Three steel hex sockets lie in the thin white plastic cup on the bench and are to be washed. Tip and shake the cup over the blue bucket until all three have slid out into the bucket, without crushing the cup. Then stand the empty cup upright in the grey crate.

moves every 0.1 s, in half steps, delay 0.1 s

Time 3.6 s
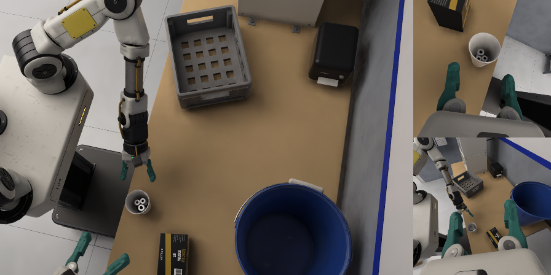C572 R448690259546541578588484456072e373658279 L438791312496569428400500506072e443695399

L496496502
hold
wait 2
L499512492
L498526482
L497542468500498500500
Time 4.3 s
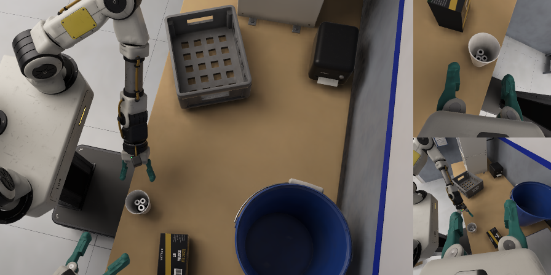C572 R448690260546541578588484456072e373658279 L438793311496569428400500506072e444696396

L496550460
L495556456
L495556458
L496550464
L497540472
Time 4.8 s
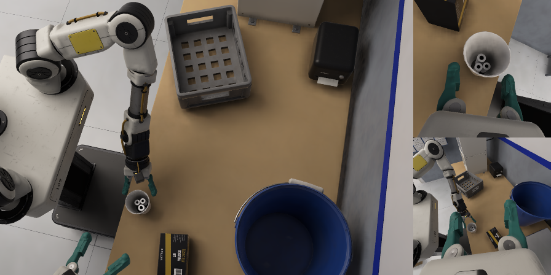C572 R448690259546541578588484456072e373658279 L438805301496569428400500505072e450706381

L498528480
L498520486
L499510494
hold
hold
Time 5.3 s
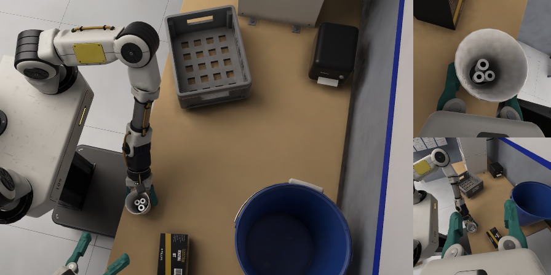C572 R448690259546541578588484456072e373658279 L437811297496569428400500505072e451710376

hold
hold
L498496500500500500481
hold
hold
hold
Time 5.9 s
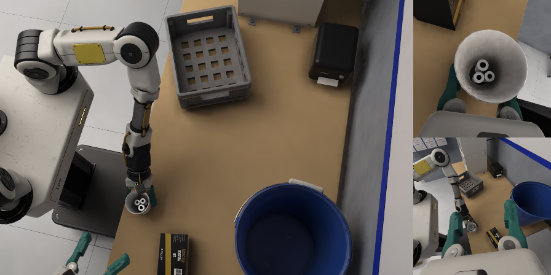C572 R448690259546541578588484456072e373658279 L437811297496570428400500505057e451709376

hold
hold
L498498502500500498496
hold
hold
